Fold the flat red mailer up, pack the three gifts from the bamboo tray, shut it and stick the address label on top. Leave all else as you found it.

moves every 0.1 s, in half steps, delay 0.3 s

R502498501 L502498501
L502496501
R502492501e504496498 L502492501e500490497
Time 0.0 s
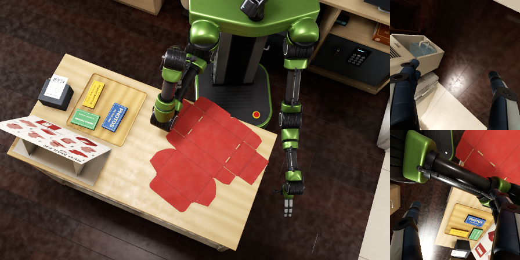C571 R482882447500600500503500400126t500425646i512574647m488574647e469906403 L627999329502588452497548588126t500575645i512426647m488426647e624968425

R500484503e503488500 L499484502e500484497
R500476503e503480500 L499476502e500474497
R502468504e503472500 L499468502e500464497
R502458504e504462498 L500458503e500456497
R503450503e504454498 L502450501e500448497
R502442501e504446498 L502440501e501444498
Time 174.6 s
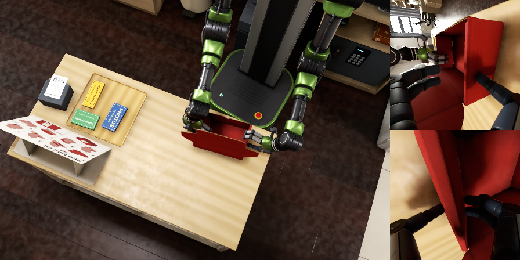C571 R510939394534591474584459465032t500475629i512524631m488524631e525857483 L559923383415543532537590477057t500544633i512470631m488469631e624868451

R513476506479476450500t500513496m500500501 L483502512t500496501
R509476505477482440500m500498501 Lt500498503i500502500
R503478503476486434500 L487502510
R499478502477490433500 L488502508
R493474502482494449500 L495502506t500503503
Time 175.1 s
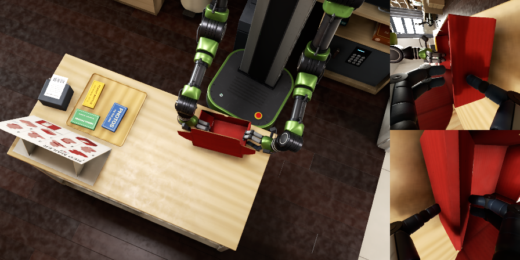C571 R510936395555580474578440480046t500468630i512531631m488533630e521858485 L559923383415540533534591477034t500527626i512476631m488476631e624868451

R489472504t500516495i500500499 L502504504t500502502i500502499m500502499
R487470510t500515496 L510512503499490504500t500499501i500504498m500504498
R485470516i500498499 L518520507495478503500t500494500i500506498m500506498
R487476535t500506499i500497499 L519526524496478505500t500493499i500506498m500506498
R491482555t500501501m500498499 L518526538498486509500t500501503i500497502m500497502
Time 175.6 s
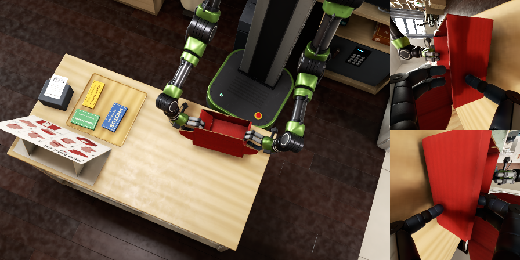C571 R508931396581551470552415494041t500474627i512533631m488531631e510852482 L560923383414539534533592478030t500525626i512478630m488478630e625868450

R500490570t500498501i500494497 L515522545501494511500i500495502m500495502
R507492573t500497502i500493497m500496498 L511518543503498513500m500494502
R510496557t500492502i500497499m500498499 L507510529i500498500m500497501
Rt500491502i500501501 Li500500499m500499500
Rt500491502m500501500
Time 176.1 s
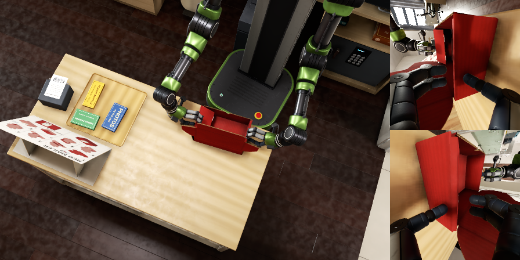C571 R506927403581550470551414494035t500479627i512532631m488532631e512858489 L562927387410536524531593479027t500522628i512478631m488479630e628870459

Rt500493501
hold
hold
hold
hold
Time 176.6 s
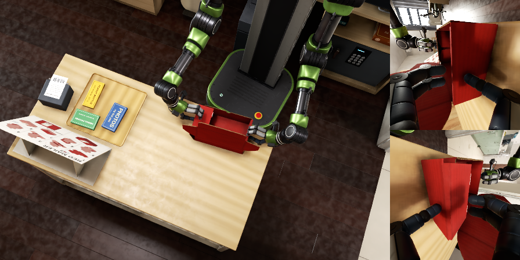C571 R507927410582549470550414494045t500468630i512530630m488530630e515862496 L563929391408532524528594481030t500524629i512477630m488477631e628870462

R503498503
R502498504t500501500 L500500503
hold
R502498504t500502500
hold
Rt500502500
hold
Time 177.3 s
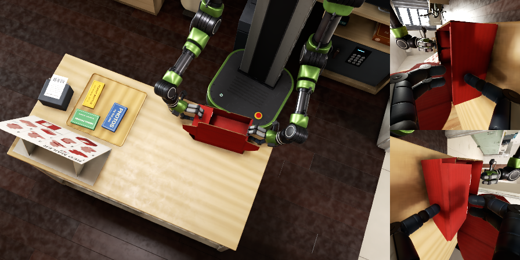C571 R507927410582549470550414494047t500466630i512530630m488531630e515862497 L563929391409532524528594481030t500524629i512477630m488477630e629870462

Rt500502500 L500498503
R495500503t500501500i500495500m500495500 L502500501
R478506508500502503500t500499500 L503504503500502500500
R469508513502502504500t500499500i500495500 L504510501502502501500
R472508521502504507500i500496500m500495500 L502516501
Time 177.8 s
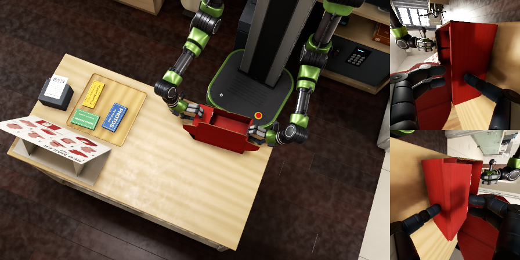C571 R507927410582549470550414494045t500468630i512530630m488531630e515862497 L563929391409532524528594481030t500524629i512477630m488477630e629870462

R486506530502502507500t500505499i500498500m500499500 L500518500502502504500
R502504538502502507500t500511496i500495498m500495498 L499520502
R516502534503500505500t500502500i500499500m500499500 L502516501
R528502520502500504500t500501500i500499500
R535500505t500503499i500496499m500497499 Li500503500
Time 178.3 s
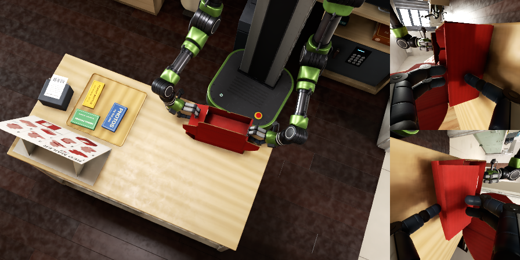C571 R503928412580551469552415493040t500468630i512524630m488525630e515862498 L563931391409532525527594481030t500524630i512477630m488477630e628870460

R535496495t500511495i500492497m500492497 Li500505500m500502500
R536490491 Li500506500
R534488489t500506498i500495499m500495499
R530490491t500498503i500499502m500500502 Li500507499m500504499
R526496493 Li500508498
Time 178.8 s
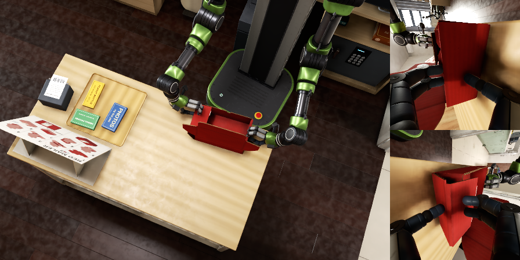C571 R508929416578554470555417492027t500476627i512519629m488520629e519865503 L563932391408530526526595481032t500524629i512473631m488475631e628870459

R518502497t500494505i500508503m500507503 Lt500501500i500509498
R513510497t500495504i500507501 Lm500505499
R508516499t500495504 Li500510498
R506520499t500496503 Lt500501500i500510498
R506518499 Li500511498
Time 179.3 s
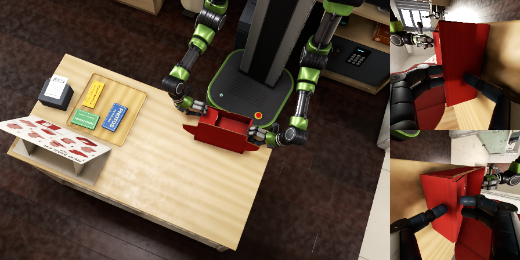C571 R513928414578554470555417492022t500479628i512517630m488518630e521866503 L563932391408530526526595481032t500524629i512473631m488475631e628870459

R506514499 Li500511497
Lm500505498
Rt500500501 Li500512497
hold
Rt500501500 Li500512497
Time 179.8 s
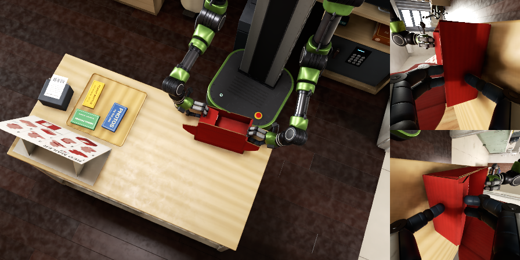C571 R513930414578554469555417492032t500474630i512523630m488523631e521865503 L563932391408530526526595481032t500525630i512474631m488476631e628870459

Lt500499500
R508502499503500505500t500502499 Li500513496
R510506498508502519500i500498500 Lm500505499
R511508499512504533500t500502499
R513510497513504544500t500502499 Li500514496
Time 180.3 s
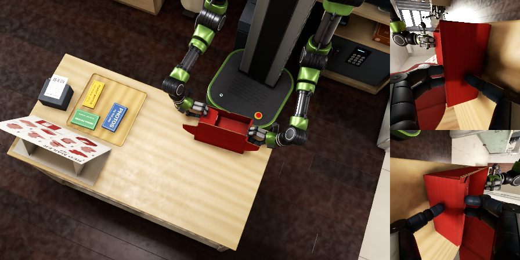C571 R513931414578554469555417492033t500474631i512524630m488523631e521865503 L563932391408530526526595481032t500525630i512475631m488477631e628870459

R511512499513506547500t500502500
R510514498515506548500t500502500 Li500514495
R507516498515506548500
R507518498516504550500 Li500514495
R507516498513504544500
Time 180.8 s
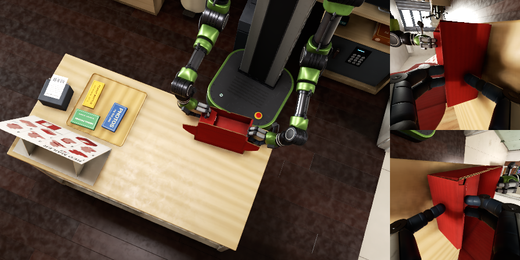C571 R514932414567568472568428486031t500475629i512523630m488523631e525866504 L563932391408530526526595481031t500524630i512475631m488477631e628870459

R504512498
Li500515495
Rt500500501 Lm500504498
hold
hold
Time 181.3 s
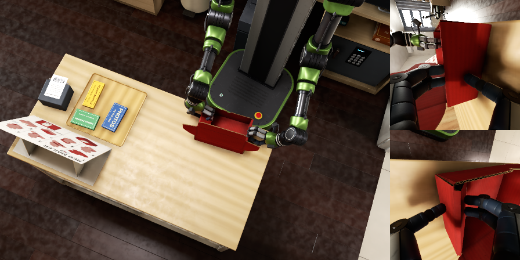C571 R514935414540589478587455477029t500477629i512523630m488523631e530867504 L563932391408530526526595481030t500524630i512476631m488477631e628870459

R500510500502500507500m500497500
R498518499504502511500i500500501m500495500 Li500515494
R496518499504502514500m500495500
R494514501t500504498i500498499m500499499 Li500516494m500504499
R493506502502500507500t500510495i500493497m500496498
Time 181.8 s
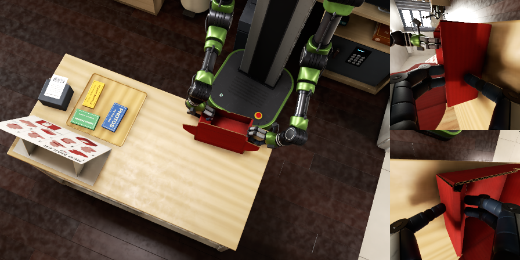C571 R514936414538590478587457477030t500476630i512523630m488523631e530867504 L563932391408530526526595481030t500524630i512476631m488477630e628870459

R493504502502500507500t500515491i500489494m500491495
Rt500514492i500489495m500489495
Rt500511495i500490497m500489496
R500500500502500504500t500507498i500493499m500492498
R502500501502502510500t500507499m500493499 L499510504m500503499
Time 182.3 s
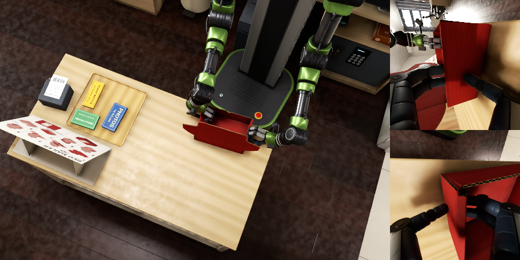C571 R513939414532593480590464475021t500481628i512520630m488519630e530867503 L563932391408530526526595481030t500524630i512476631m488477630e628870459

R502504501505502517500t500508498i500494499m500493498
R503506500506502521500t500509496i500494498m500492497 Li500516494
R503506500506502518500t500510496i500493498m500492497
hold
Rt500511495m500492497
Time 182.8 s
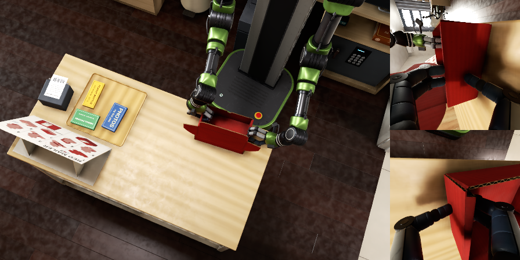C571 R512939414526595481592469474005t500489626i512511628m488511628e531867503 L563932390408530526526595481030t500524629i512476630m488477630e628870459

Ri500493497m500491496
Rt500512494
Lm500502499
L502508504
R506502499500500503500 L510496500498500496500i500517494
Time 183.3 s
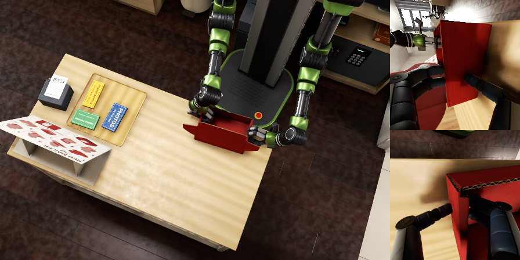C571 R512940414519597484594477473004t500489628i512510628m488510629e532866502 L563932390408530526526595481030t500524629i512476630m488477630e628870459

R508504499500502503500 L518474497498500493500
L518428494497500487500m500502500
R504504501 L507384495496500486500m500500501
R499504504t500510494i500491495m500489494 L469366500494498485500i500507495m500498501
R496504507502500501500 L427380510494496488500i500505494
L385418520496494489500i500504492
L351458528498492493500t500501502i500503492
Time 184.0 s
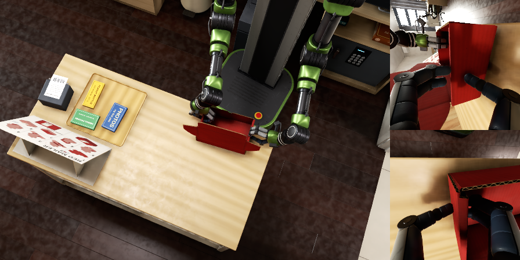C571 R513940413518597483594478472004t500491627i512512629m488511629e533866502 L565924390410536525531593480025t500524629i512485631m488479630e629870462

Rt500513491i500493497m500493497 L328490537499492494500i500495500
Rt500517489 L318512546501492496500t500504506i500497502
Rt500522487 L347528548t500509509i500498505
R498500493500500500500t500528484 L517508498500500500500t500510510m500502499
Rt500534482 Lt500512512i500506509m500506499
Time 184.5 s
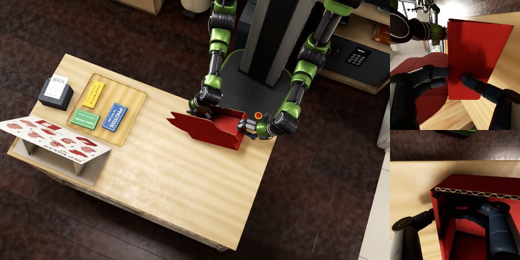C571 R511940416516597485594480471007t500480631i512506626m488503625e532866503 L548907390413545519541588477022t500518622i512480624m488477631e626870461

Ri500499500 Lt500512511
R505488491499498502500t500524485
Rt500521487 Lt500504504
R510488498t500520487i500495498 L501504511t500507506i500497502m500498501
R508490496499500504500 L504512508500502500500t500509507
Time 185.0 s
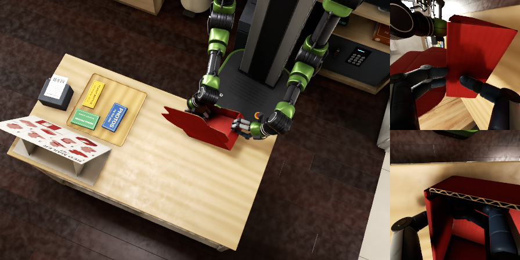C571 R509942417517597485593479470006t500481631i512507626m488502625e532867503 L544905388413546519542588478020t500517624i512480626m488479630e624870460

R506492492501500506500i500494498 L509522505t500510508
R506492489501500508500 L514532501501504498500t500511507i500499500
R507492488501502508500 L518538500t500510507m500499500
R509492489501502511500 L523544501503506500500t500509506
R510492490500504513500m500497499 L526548500503506500500t500507505
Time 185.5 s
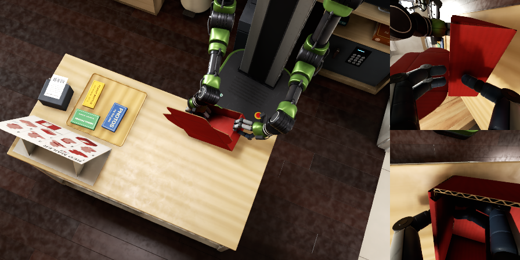C571 R509941417516598485593480470006t500482631i512508627m488503625e532867503 L547906388413546518542588476025t500520627i512477631m488478631e625870460

R510492490501504514500m500497498 L527552501501506498500
R509492489501504514500t500518488 L526554500500506500500t500502502
R509494489503504513500m500496497 L526554500500506500500t500499501
R508496491503504513500t500517489i500494497m500495497 L526554500500506500500t500496500
R506498492503504513500 L524554502501506498500t500495499
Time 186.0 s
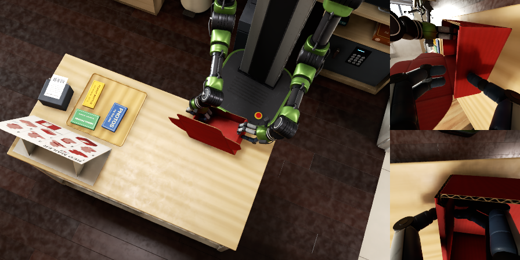C571 R510941416509599486594487467005t500483631i512507627m488504626e533866501 L552913387415548521543587475036t500530632i512477631m488477631e625870459

R508498494503504513500t500516490 L524554502501506498500t500494498
R505498497503504513500 L522550502501506498500t500494498
R505498497503504513500t500515491i500494496m500492495 L520546501t500495498
R503498497502502510500 L517540501500504497500t500496498
R501500498501502508500 L514532501500504497500t500497498
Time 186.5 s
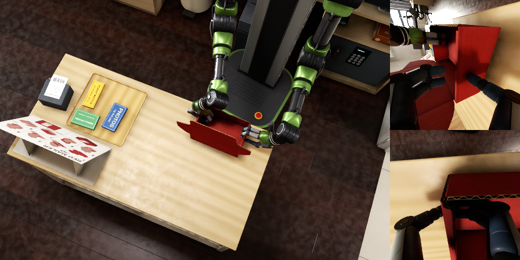C571 R510941414501599488593495464004t500485630i512507627m488506627e534865498 L558924386416549525542587474034t500528632i512477631m488477631e626870458

L510520503t500500499
R500500503 L506510502
R500498503502500501500t500513492i500493496m500490494
hold
Li500503499
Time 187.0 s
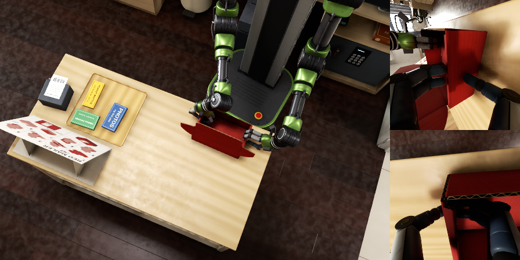C571 R511941413494599489593501463004t500486630i512508627m488507627e535864496 L561931386418549528542586473029t500523629i512476631m488477631e625869456

hold
R500502503500502500500
R499506502500506500500 Li500504499m500501499
R497512503503508500500
R497514503502508501500 L502494501500504500500i500505499m500502499
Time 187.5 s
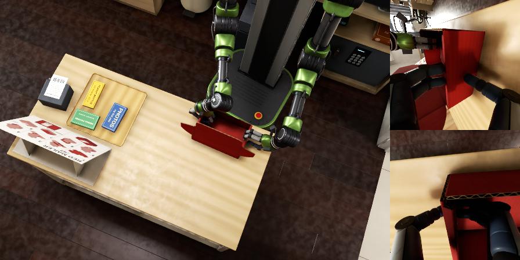C571 R511941413494599490593502463004t500486630i512508627m488507627e535864496 L561932386418550528543586472031t500524629i512475631m488476631e625869455

R499512502t500512493m500489493 L503486500500506500500
R499508502 L509474495i500506498
R500508503502502501500 L512462489m500500501
L510450485500502503500i500501499
L505442484i500498500
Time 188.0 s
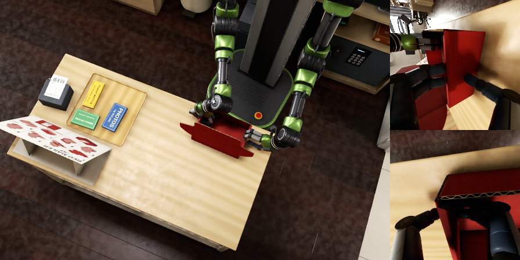C571 R511942413493599491591502459004t500486630i512508627m488508626e535864494 L562931386418550529542586472029t500524629i512477631m488478630e625869455

L493440487502502504500i500497501
L485444493503502505500
L484460497
hold
L494490501
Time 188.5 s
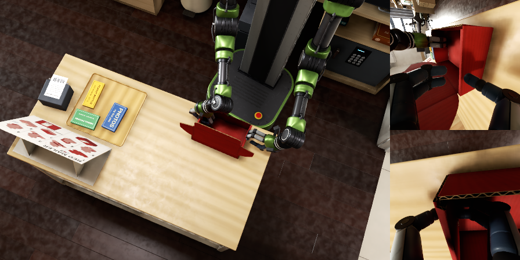C571 R511942413493599492591503459005t500486630i512507626m488508626e535863493 L563921383418548531541587472029t500524629i512478630m488477631e625869454

Rt500512494m500489493
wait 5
L500500500
hold
Rt500511495i500493496m500488492
hold
L499498502
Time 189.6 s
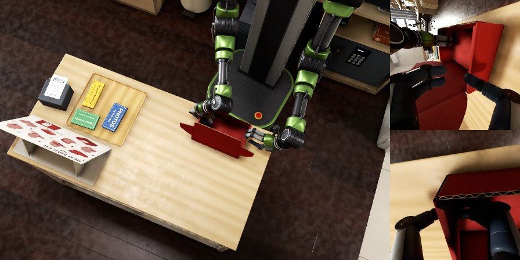C571 R511942413493599492591503459005t500486630i512507626m488508626e535863493 L561918383417547532539588472029t500524629i512477630m488477631e625868452

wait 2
L472496506500498500500
L430492513502496501500
L388490520503494503500
L365492527503494503500
L361504534506492505500
L362520540506492508500
L367534543508490512500
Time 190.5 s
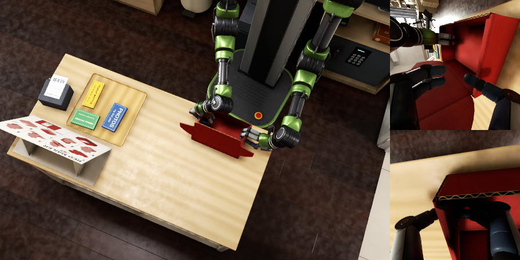C571 R511942413493599492591503459005t500486630i512507626m488507626e535863493 L553917384417546531539588474029t500524629i512477630m488477631e623868452

L368548548509492515500
L371552547507492513500
Rt500510496m500488491 L371552547504494511500
L388544543504494508500
L413532535
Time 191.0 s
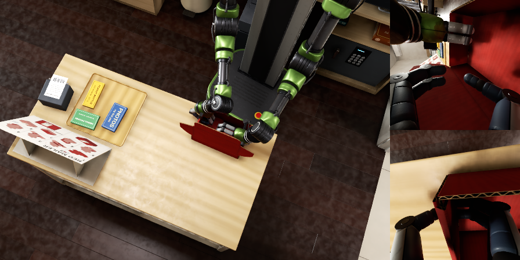C571 R511942413493599492591503459005t500486630i512507626m488507626e535863493 L529920390414542529537591479029t500524629i512477630m488477631e615867450

L444518524
hold
hold
hold
hold
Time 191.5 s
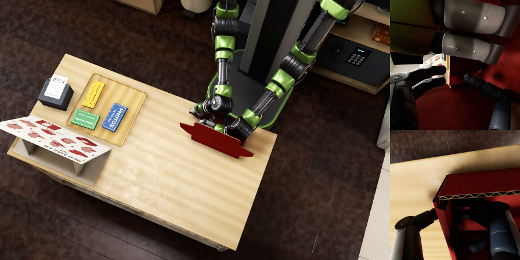C571 R511942413493599492591503459005t500486630i512507626m488507626e535863493 L506928398410535527531594483029t500524629i512477630m488477631e606863446

L499502502
L500508500
Rm500487490 L501516498
L501522498
L501524498
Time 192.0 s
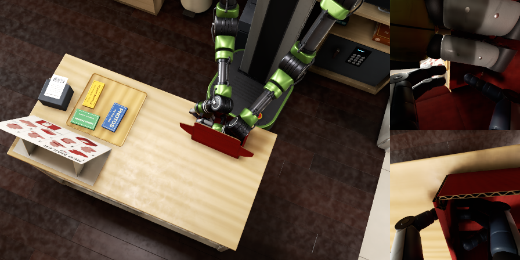C571 R511942413493599492591503459005t500486630i512507626m488507626e535863493 L505929399410535526531593483029t500524629i512477630m488477631e605863446

L502524501
L500524503m500501499
L500524503i500505500m500503499
L500522503i500507499m500505498
L499522504500502497500t500501500i500509499m500507499
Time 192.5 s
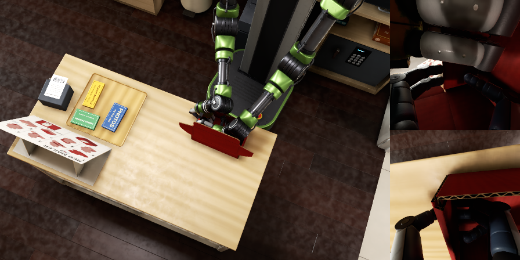C571 R511942413493599492591503459005t500486630i512507626m488507626e535863493 L505932398410534526531594483034t500524629i512472631m488473632e604862444

L499520504i500510499m500508499
Li500512498m500510499
Lt500503501i500513498m500511499
Li500515498m500512499
Li500516497m500513499
Lt500503500m500513498
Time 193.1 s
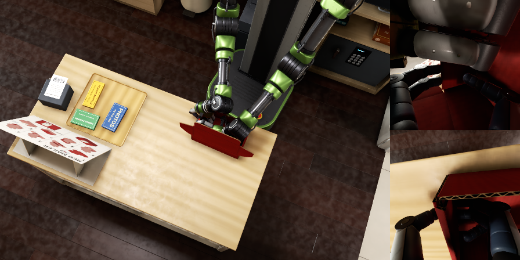C571 R511942413493599492591503459005t500486630i512507626m488507626e535863493 L505932398410535526531593482035t500523629i512470631m488471631e603861444

Rm500487489 Li500517496m500514498
Rt500510496i500494497m500490491 Li500518496m500514498
Rt500507497i500496498m500493495 Li500519495m500515497
Rt500506498i500498499m500495497 Li500519495m500515497
Rt500505498i500499499m500496498 Lm500515497
Ri500499499m500497499 Li500519494m500515497
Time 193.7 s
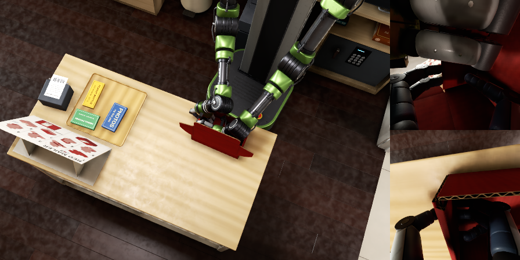C571 R511942413493599492591503459005t500486630i512507626m488507626e535863493 L505932398410534526530594482035t500525630i512472632m488473631e603861444

Rt500504499i500500499m500498500 Lt500499500i500519494
Ri500501500 Lm500515496
Li500519493
Rt500503498 Li500520493m500516496
hold
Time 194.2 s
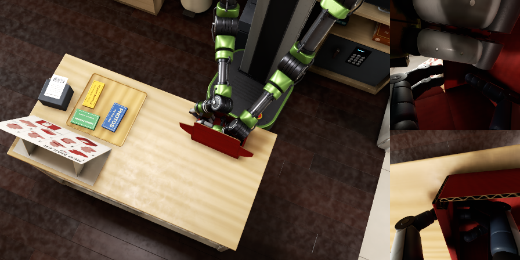C571 R511943413493599492591503459006t500486630i512508627m488508627e535863493 L504932398410534526530594482034t500526630i512474631m488475631e603861444

Ri500500501m500498500 Lt500499500i500520492
Rt500503499
Ri500502502m500499500 Li500520492
Rt500502499i500501501 Li500520491m500516495
R500502500t500501500
Rt500499500i500500499m500501500 Li500521491
R500500500t500498500i500502499m500502500 Lm500516495
Rt500496499i500503499m500504500
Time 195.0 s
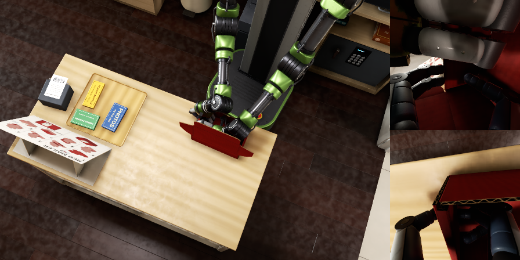C571 R511943414493599492591503459007t500486630i512510629m488508627e535863493 L504932398410534527530594482031t500524630i512475631m488476631e603861443

Rt500495500i500505500m500505500 Li500521491
Rt500492500i500509502m500510502 L503524505m500516495
Ri500509502m500510502 L503514505
Rt500496499i500507502m500508502 L502502507i500521490m500516495
Ri500504501 L502494507
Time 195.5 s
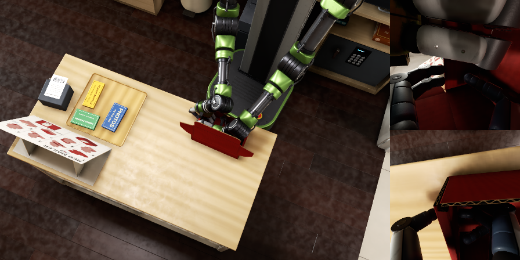C571 R511943414493599492591503459016t500481630i512514628m488513627e535863493 L504932398410534526530594482031t500524630i512476631m488476630e603861444

Rm500503501 L503488505
L505488504i500515492m500510497
Ri500501501m500501501 L507490504i500512493m500507498
Li500508495m500503499
L505496504i500505496m500499500
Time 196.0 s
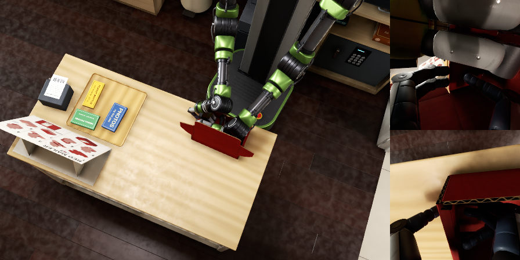C571 R510943413493599492591503459029t500476629i512522630m488522630e535863493 L503930398410535527531593482023t500524630i512484629m488484629e604862445

Li500502498m500496501
Li500500499m500491502
L500498503i500498500m500490502
Li500496501m500492502
L500496503i500494503
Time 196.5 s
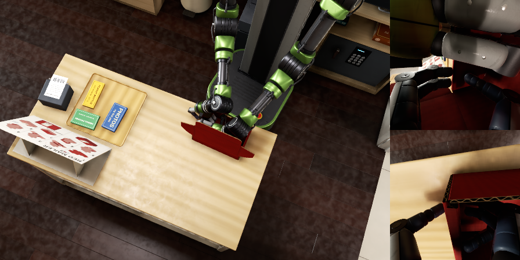C571 R511943413493599492591503459030t500476629i512523631m488523631e535863494 L504928398410535527532593483019t500524630i512488626m488488628e605863446

L502496504i500491504
R500498503498500499500 L502496504
Li500495502
Li500497501
hold
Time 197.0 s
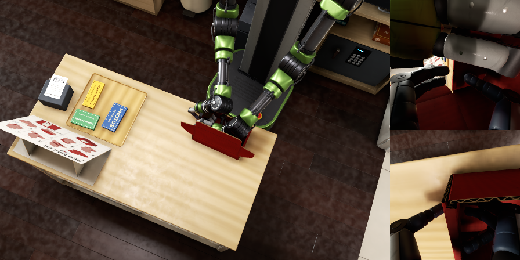C571 R511943413493599492591503459030t500476629i512523631m488523631e535863494 L504928399410535527531593483027t500524630i512481629m488478630e605863446

hold
R506498499t500505500i500495500m500495500 L551484482500502497500t500503499i500497500m500497500
R510498498498504499500 L600468460498506496500t500503499
R511498499i500495500m500495500 L642450446496508492500t500502500
Rt500505500i500495500m500495500 L658438443493510489500
Rt500505500i500495500m500495500 L665436446493510487500
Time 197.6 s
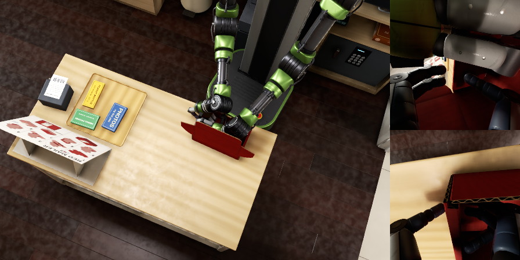C571 R511943413494599491591502459029t500476629i512522631m488522631e535864494 L505928398410535527532593483030t500524630i512477630m488477630e606863446

R502500501i500495500m500495500 L668438452490512484500
Rt500505500i500495500m500495500 L672444463490510481500
Rt500505500i500495500m500495500 L668452474486512479500
Rt500499500i500495500m500495500 L645460489475522480500
Rt500501500i500499500m500499500 L614466500460534480500
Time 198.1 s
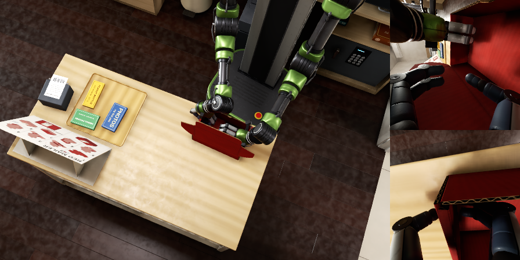C571 R512943413494599491590502457013t500484629i512514631m488514631e535863494 L535917388415543530537590477035t500526629i512475630m488475630e618867450

Rt500503498i500498498m500499498 L585472510447546483500
R496498502t500507497i500498498m500498498 L565474515439552484500
R478498505500498500500t500508495i500496497m500496497 L556474517436556484500
R455496505500496500500t500506496 L553474520436556484500
R431498508500494500500i500495498m500495498 L552472522436556484500
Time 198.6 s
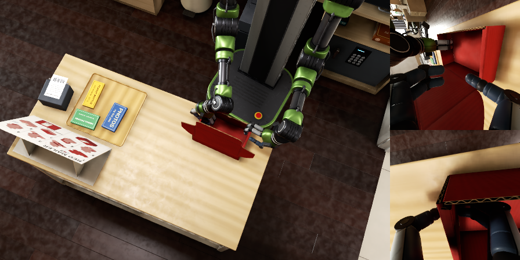C571 R512943413494599491590502457008t500486630i512510631m488510631e535863493 L560910384425557532543580459035t500526630i512475630m488475630e625869456

R413498509500494500500t500505497i500495498 L552474522436556484500
R402498510500492500500 L552474522436556484500
R393498511500492500500 L551474523435556485500
R387498511500490500500 L552474522435556485500
R385498512499490502500 L549476522439552486500
